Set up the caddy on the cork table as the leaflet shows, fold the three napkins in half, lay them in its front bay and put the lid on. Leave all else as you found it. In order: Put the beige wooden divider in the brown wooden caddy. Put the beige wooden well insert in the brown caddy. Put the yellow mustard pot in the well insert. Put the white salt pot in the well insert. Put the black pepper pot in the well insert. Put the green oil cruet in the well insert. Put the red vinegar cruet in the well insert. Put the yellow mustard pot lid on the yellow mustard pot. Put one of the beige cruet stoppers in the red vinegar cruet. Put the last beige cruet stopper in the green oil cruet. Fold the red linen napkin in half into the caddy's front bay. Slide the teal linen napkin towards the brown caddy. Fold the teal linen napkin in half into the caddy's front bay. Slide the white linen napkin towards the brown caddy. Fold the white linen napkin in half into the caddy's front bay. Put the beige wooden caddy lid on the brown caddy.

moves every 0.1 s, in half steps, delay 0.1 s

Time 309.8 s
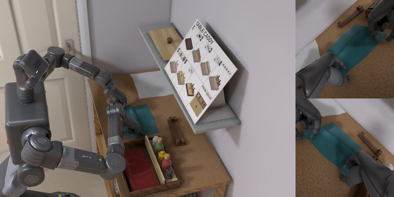C541 R476866607481598501587516547011t515528624i515564625m507544575r490540566l479539560e464827516 L463866651485598488402484493011t515472624i515435625m507457574r490460566l479460559e376804689

R479504492 L479502492
R469504488 L469504488
R461506487 L461504487
R456506485i501495499 L457504487
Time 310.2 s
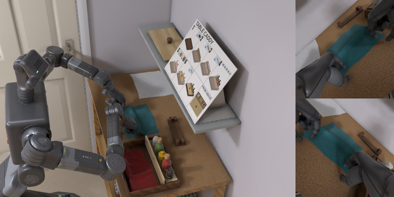C541 R474866607481598502587516547014t515528624i514570626m507544575r490540566l479539560e464827515 L461866650485598488402484493013t515472624i515432626m507457574r490460566l479460559e374803690

R454504486i501494499 L456502485i500505499
R454504486i501493499 L456502485
R456502485i501493499 L457502487i500505499
R457502484 L458502489i500504499
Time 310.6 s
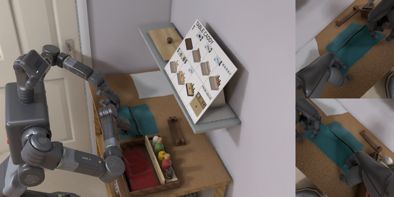C541 R466866605481598502587516547013t515528624i515567626m507544575r490540566l479539560e463829514 L453866648485598488402484493012t515472624i515433626m507457574r490460566l479460559e369802691

R458500486 L458502486
R462500488i500498499 L461500487501500502500i500503499
R465500489 L464500487
R471500492i500500499 L470500490i500502500
